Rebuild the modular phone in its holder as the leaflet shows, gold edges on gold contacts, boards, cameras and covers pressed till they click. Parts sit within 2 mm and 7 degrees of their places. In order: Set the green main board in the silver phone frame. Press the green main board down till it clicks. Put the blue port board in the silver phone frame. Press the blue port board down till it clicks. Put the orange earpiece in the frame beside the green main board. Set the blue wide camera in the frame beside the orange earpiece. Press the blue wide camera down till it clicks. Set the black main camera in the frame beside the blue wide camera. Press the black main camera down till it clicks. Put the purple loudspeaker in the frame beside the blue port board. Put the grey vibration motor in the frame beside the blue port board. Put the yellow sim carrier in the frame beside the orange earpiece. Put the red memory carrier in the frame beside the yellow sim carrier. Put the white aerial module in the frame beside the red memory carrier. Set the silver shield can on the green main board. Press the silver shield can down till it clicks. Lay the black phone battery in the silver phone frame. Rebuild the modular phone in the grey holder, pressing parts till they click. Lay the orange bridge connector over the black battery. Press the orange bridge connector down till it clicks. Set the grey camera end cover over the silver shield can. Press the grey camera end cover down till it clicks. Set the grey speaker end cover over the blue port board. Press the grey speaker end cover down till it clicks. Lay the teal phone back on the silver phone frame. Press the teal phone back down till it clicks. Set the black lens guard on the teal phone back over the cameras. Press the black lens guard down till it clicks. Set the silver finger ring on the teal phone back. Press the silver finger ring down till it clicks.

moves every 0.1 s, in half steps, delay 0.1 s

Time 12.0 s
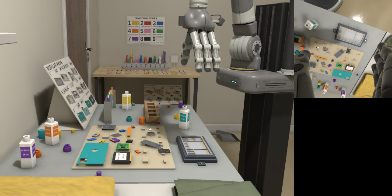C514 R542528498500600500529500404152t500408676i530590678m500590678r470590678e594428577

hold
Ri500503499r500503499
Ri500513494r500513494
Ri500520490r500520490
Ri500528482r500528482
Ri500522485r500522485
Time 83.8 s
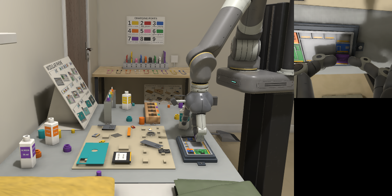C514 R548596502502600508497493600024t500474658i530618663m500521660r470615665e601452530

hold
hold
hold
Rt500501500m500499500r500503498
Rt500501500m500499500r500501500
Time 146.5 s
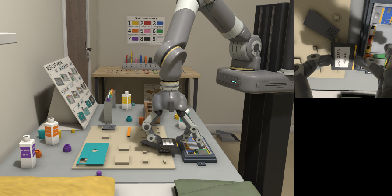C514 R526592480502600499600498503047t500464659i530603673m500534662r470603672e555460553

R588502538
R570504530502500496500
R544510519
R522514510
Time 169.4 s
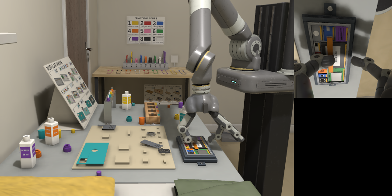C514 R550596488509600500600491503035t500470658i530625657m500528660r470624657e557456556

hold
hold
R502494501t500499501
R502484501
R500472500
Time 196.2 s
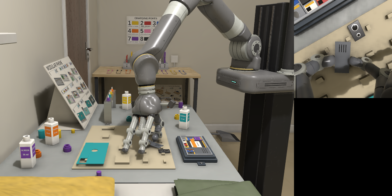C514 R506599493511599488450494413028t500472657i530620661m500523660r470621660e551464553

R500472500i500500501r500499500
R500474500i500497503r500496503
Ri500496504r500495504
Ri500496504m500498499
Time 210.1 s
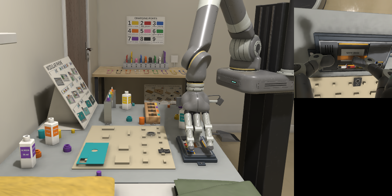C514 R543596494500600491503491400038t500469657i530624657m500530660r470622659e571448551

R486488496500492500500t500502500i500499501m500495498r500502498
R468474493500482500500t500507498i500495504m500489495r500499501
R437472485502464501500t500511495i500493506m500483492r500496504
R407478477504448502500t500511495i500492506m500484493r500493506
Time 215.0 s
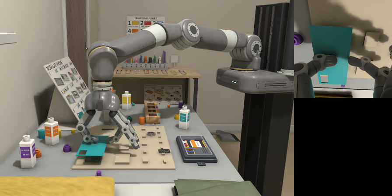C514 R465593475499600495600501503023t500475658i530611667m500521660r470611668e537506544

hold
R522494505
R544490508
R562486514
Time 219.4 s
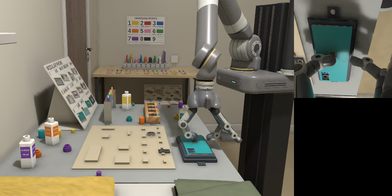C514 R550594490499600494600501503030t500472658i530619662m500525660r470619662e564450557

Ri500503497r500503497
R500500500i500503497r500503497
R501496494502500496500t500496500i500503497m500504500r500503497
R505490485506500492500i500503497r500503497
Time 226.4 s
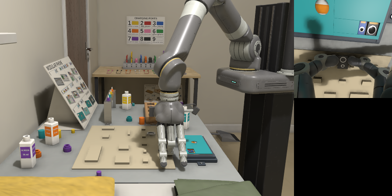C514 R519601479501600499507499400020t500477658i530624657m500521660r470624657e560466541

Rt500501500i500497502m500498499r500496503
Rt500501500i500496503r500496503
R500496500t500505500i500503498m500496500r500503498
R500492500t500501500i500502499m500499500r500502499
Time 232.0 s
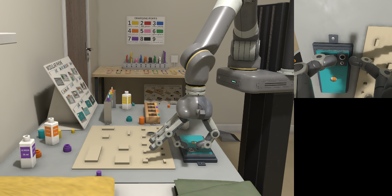C514 R536593468498600501400498498027t500474658i530625657m500524660r470623658e587461526

R471504511498500510500
R482508507
R495512502
R500518500
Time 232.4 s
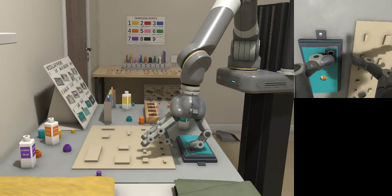C514 R530594470492600500400492498037t500469658i530625657m500529660r470623658e587461526

R500522500
R499528502
R497534501
R497532501t500498504
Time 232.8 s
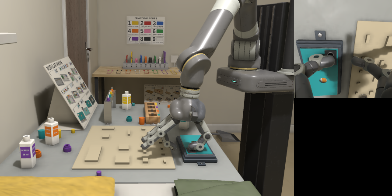C514 R531596470493600500400493498035t500470654i530625657m500529660r470623658e585463525

R496526500t500497506
R494504499t500496508
R494482499t500495508
R497482501t500496507
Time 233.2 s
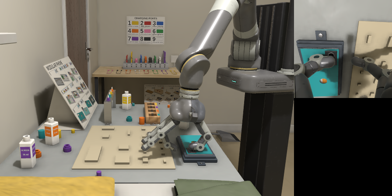C514 R530596470493600500400493498036t500470655i530625657m500529660r470623658e585463526

R502490501t500498503
Rt500501499
Rt500502497
hold
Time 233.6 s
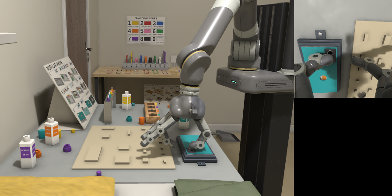C514 R530593470492600500400492498040t500466661i530625657m500529660r470623658e586461526

hold
R500502500
R500506500
R500508500
R499510502
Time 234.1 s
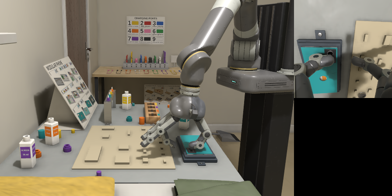C514 R530594470492600500400492498038t500468658i530625657m500529660r470623658e587461526

hold
hold
R491492516m500499499
R482482536t500501500
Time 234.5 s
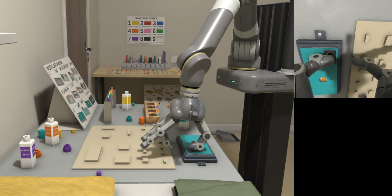C514 R530595470492600500400492498037t500468658i530625657m500529660r470623658e586461527

R468480564499502497500
R455486587500502496500
R446494603501502494500
R444496609501504494500m500501500
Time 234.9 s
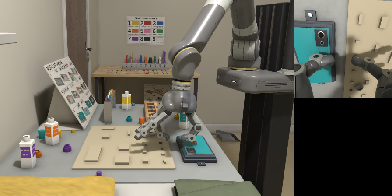C514 R524591483493600500400493499036t500469658i530625657m500528660r470623658e582456533

R446498609501504494500
R448500604501502494500
R454502591500502496500
R464504574500502496500
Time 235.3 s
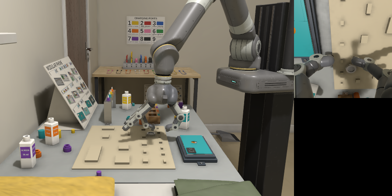C514 R512591507498600500400498501037t500469658i530625657m500529660r470623658e572452544

R474504554
R480506535
R490504518
hold
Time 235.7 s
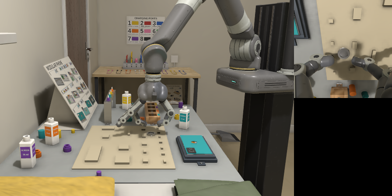C514 R506592519500600499400500502037t500469658i530625657m500529660r470623658e567451550

hold
R500514500
R498528499501500498500
R500532500
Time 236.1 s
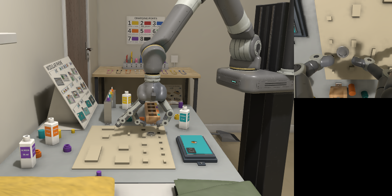C514 R506593520499600500400499502037t500469658i530625657m500529660r470623658e566452550

R500526500
R500516500
R500510500
R500506500
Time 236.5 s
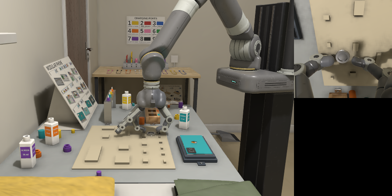C514 R506599520501600500400501502037t500469658i530625657m500529660r470623658e563455548

hold
R500500500
hold
hold
Rt500505500m500495500
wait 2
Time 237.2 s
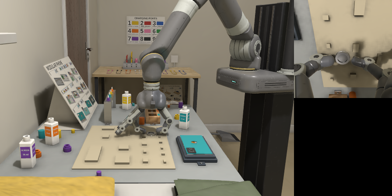C514 R506600520500600500400500502033t500471658i530625657m500527660r470623658e563456548

Rt500503500m500495500
Rt500502500m500496500
Rt500503500m500496500
Rt500499499i500499501m500499499r500501499
Rt500500499i500496503m500498499r500498501
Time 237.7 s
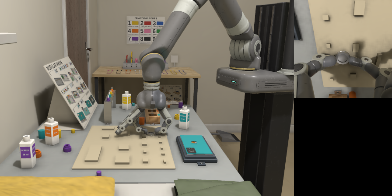C514 R506600520500600500400500502026t500474658i530625657m500523660r470623658e563456548

Rt500501499i500495505m500497499r500497503
Ri500494505r500497502
Ri500493505r500499500
R500496500i500495504r500499500
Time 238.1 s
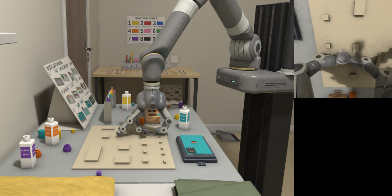C514 R506600520500600500400500502026t500473658i530620661m500522660r470619662e563456548

R500490500i500495503r500495504
R500484500t500502499i500497502m500497499
R500478500
R500472500
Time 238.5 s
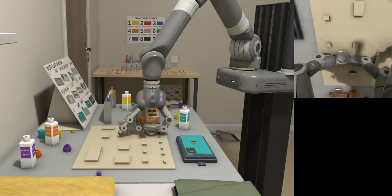C514 R506597520500600500400500502026t500473658i530613666m500522660r470615665e564454549

R499476502
hold
R500498500
hold
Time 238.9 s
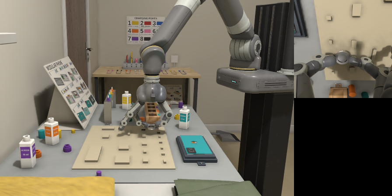C514 R506593520500600500400500502026t500473658i530613666m500522660r470613666e566452550

hold
R516496489
R533494475
R553492458501498503500
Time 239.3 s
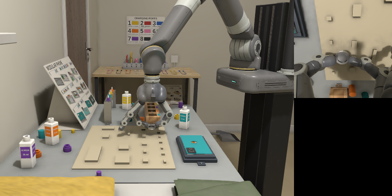C514 R507593519501600500400501502026t500473658i530613666m500522660r470613666e566452550

R570494445
R581498435502496501500
R586500433
R583498434500496500500
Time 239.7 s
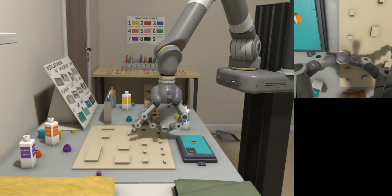C514 R521592507499600501400499500026t500473658i530613666m500522660r470613666e576449545

R579498439500496500500
R569500447
R554502456500498500500
R534504471
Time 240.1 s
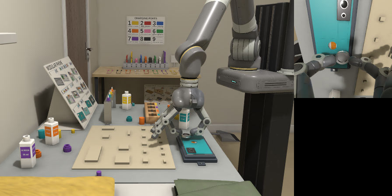C514 R538592494499600501400499498026t500473658i530613666m500522660r470613666e585449539

R519508486
R507508494
hold
hold
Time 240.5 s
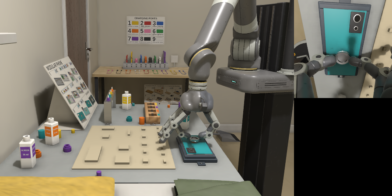C514 R543593489499600501400499497026t500473658i530613666m500522660r470613666e588450537

hold
R500504500
R500508500
R500508500
hold
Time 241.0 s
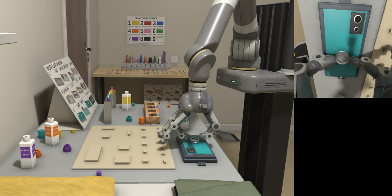C514 R543594489499600501400499497026t500473658i530613666m500522660r470613666e588450536

hold
Rt500501500
Rm500499500
Rt500499500m500501500
Rt500498500m500503500
Rt500496500m500504500
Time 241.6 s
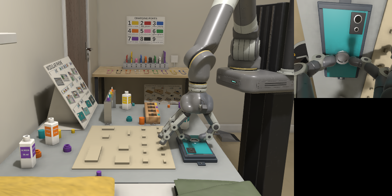C514 R543595489499600501400499497026t500473658i530613666m500522660r470613666e587451536

Rt500498500i500505497m500504500r500505497
Ri500508494r500508494
Ri500508493r500509493
Ri500506495r500507494
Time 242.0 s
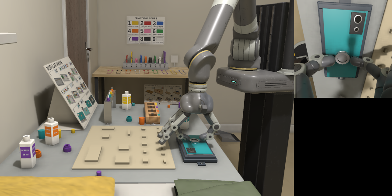C514 R543595489499600501400499497033t500471658i530617663m500527660r470617663e587451536

R500498500i500505496
R500494500r500502498
R500488500r500503497
R499484502
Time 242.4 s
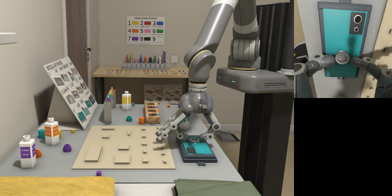C514 R543594489499600501400499497033t500471658i530624657m500527660r470622659e588450536

hold
R500496500
Rr500504496
hold
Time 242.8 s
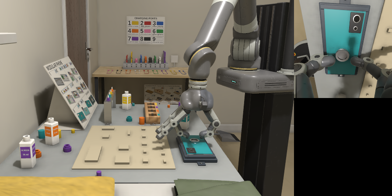C514 R543592489499600501400499497033t500471658i530625657m500527660r470622659e588449537

R497500501t500498500m500502500
R485498500500500504500
R470498500499500508500m500502500
R466502498498500510500
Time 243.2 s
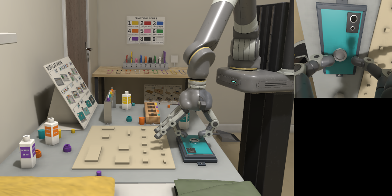C514 R540592489496600501400496497036t500469658i530625657m500529660r470622659e588450537

R470508498498500510500t500499500
R485510500
R495512502
R499518502
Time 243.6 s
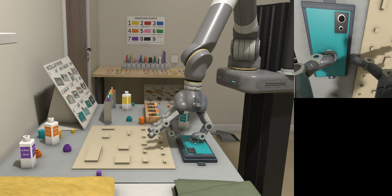C514 R535594489492600500400492497037t500469658i530625657m500529660r470622659e588451536

R500522500
R500528500
R500534500
R499534502
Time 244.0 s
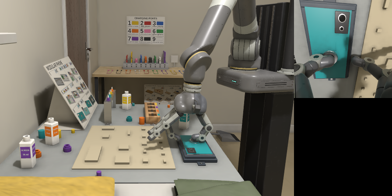C514 R536596489494600499400494497036t500470654i530625657m500529660r470622659e586452535

R497528501t500497505
R497506501t500497506
R497486501t500496507
R500484500t500497506
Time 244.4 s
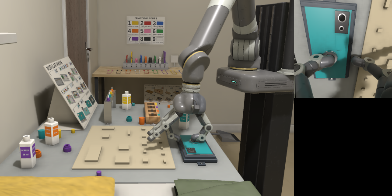C514 R535595489494600500400494497038t500468658i530625657m500529660r470622659e586451536

R503488499t500499502
R500496500t500501499
Rt500502497
hold
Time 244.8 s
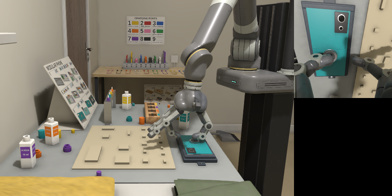C514 R535593489492600500400492497039t500467660i530625657m500529660r470622659e588451536

hold
R500502500
R500506500
R500508500
R499508502
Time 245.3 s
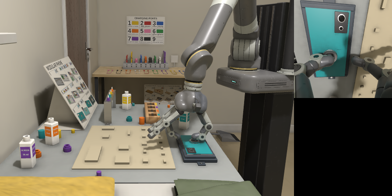C514 R536594489491600500400491497037t500469658i530625657m500529660r470622659e588451536

R499506502
hold
hold
R500478500t500495501m500504500
R497448501t500489508m500513511
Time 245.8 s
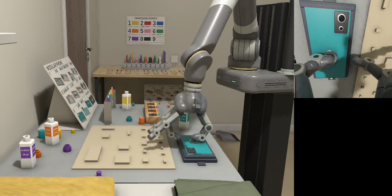C514 R536594489492600500400492497037t500469657i530625657m500529660r470622659e588450536

R491414500t500485515m500515516
R480396500501500498500t500488515m500511513e522462540
R458392497501500494500m500505506
R436402496501500492500m500501502
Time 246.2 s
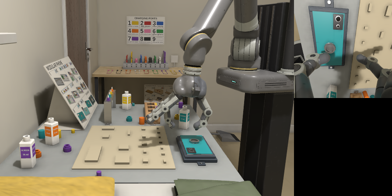C514 R533578489492600499400492497066t500455670i530625657m500544675r470622659e591444542

R423428497501500492500t500498502
R425456498501500492500t500501499
R438478497501500492500t500501498
R455490498t500501499
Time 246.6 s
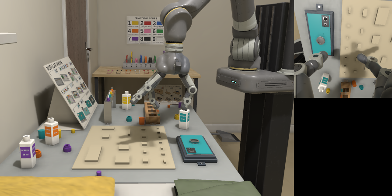C514 R517561489498600500400498497070t500452675i530625657m500546677r470622659e583445545

R477496499501500498500
hold
hold
hold
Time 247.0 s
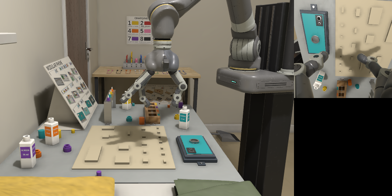C514 R513560488500600500400500497070t500452674i530625657m500546677r470622659e581447545

hold
hold
hold
hold
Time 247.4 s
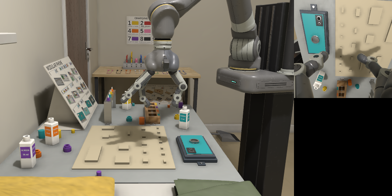C514 R513560488500600500400500497070t500452674i530625657m500546677r470622659e581447545

hold
hold
hold
hold
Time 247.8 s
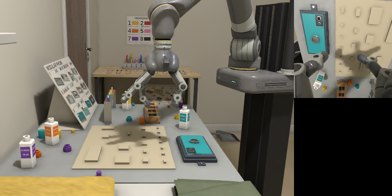C514 R513560488500600500400500497070t500452674i530625657m500546677r470622659e581447545

done
